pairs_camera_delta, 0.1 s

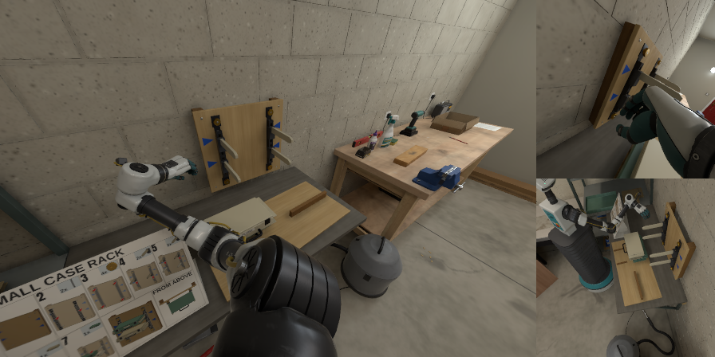R -334 -18 715, -1 39 92, 47 -81 35, 18, tips 15 31 124, 21 63 126, 4 63 126, -12 64 122, -28 66 110. Base. Head -78 35. Camera 707, 0 -81 -58

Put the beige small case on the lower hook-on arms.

position x=-1 y=+0 z=+0 thumb thumb_x=+0 thumb_y=+0 thumb_z=+0 middle middle_x=+0 middle_y=+0 middle_z=+0 ring ring_x=+0 ring_y=+0 ring_z=+0 little little_x=+0 little_y=+0 little_z=+0 | base forward=-6 left=-1 turn_left=+0.3
